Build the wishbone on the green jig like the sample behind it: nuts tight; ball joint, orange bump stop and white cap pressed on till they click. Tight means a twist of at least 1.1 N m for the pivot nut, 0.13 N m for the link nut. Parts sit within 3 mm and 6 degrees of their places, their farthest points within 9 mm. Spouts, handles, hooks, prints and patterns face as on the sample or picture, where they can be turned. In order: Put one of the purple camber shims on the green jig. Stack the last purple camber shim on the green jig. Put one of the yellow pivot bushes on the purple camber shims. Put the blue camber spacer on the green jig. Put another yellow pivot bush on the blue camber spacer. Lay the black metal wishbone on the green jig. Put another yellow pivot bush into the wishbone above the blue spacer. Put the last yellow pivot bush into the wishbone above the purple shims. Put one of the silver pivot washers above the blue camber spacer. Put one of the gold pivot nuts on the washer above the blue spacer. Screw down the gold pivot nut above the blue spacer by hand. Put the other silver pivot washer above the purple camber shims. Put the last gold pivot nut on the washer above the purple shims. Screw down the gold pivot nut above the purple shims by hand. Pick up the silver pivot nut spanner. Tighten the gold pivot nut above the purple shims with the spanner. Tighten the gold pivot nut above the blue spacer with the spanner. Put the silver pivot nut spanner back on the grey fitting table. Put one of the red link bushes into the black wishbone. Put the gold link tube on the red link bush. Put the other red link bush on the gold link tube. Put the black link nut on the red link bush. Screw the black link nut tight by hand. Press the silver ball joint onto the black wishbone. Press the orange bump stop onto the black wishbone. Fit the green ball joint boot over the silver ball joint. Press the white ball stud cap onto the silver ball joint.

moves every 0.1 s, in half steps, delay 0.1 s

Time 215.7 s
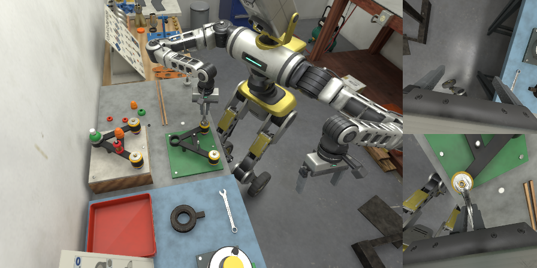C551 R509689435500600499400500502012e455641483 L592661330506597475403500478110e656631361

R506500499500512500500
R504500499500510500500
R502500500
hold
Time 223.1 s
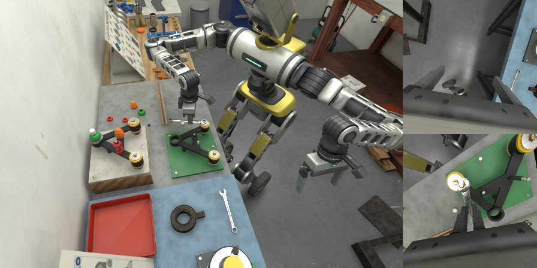C551 R493683416502600500502500400012e455636477 L592661330506597475403500478110e655631361

R490516489500462500500
R493516493500464500500
R497510496500478502500
hold
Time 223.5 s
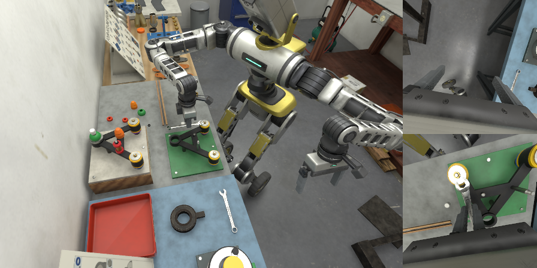C551 R491686414501600501525500403012e456637477 L592661330506597475403500478110e655631361

hold
hold
R500506500
R502512500500498500500
R507512503
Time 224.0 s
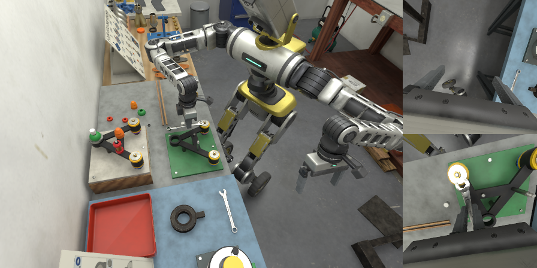C551 R491687414501600501526500403012e456638476 L593661330506597475403500478110e655631361

R511506506
R511500508498502500500
R509498509500506500500
R507500509500508498500
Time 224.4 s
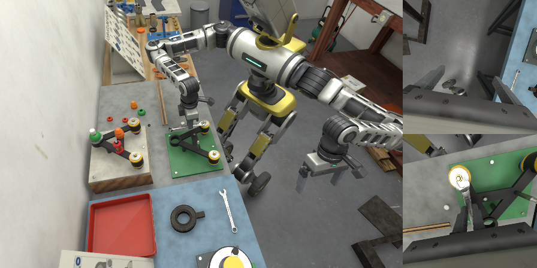C551 R493689415501600500525500403012e456638477 L592661330506597475403500478110e655631361

R505500507500510500500
R501500506500508500500
R500498502
hold
